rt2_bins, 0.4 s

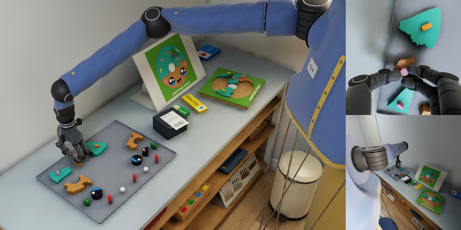R 969 -368 29, 0 1 -100, -76 65 1, 5, tips 0 -16 158, 15 17 160, -15 6 158. Camera 851 949 1276, -18 -76 -63, -98 22 1

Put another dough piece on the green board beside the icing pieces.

0 128 128 141 128 128 128 255 128 128 128 128 127 128 128 127 128
